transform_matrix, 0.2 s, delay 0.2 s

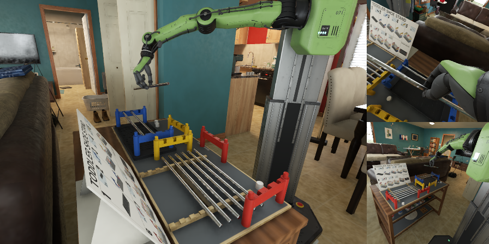R 202 -763 283, -3 35 -94, 72 -64 -26, 7, tips 14 34 126, 20 56 126, 6 57 126, -10 40 66. Base. Camera 1094 -410 441, -92 -18 -34, -20 98 3
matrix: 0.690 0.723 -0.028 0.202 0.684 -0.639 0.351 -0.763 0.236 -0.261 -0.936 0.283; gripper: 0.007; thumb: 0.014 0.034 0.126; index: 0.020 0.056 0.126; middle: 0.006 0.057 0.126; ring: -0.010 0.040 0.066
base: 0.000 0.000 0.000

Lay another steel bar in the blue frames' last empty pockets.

matrix: 0.726 0.687 -0.035 0.203 0.675 -0.702 0.227 -0.763 0.131 -0.189 -0.973 0.221; gripper: 0.000; thumb: 0.013 0.048 0.122; index: 0.020 0.050 0.124; middle: 0.005 0.049 0.122
base: 0.000 0.000 0.001
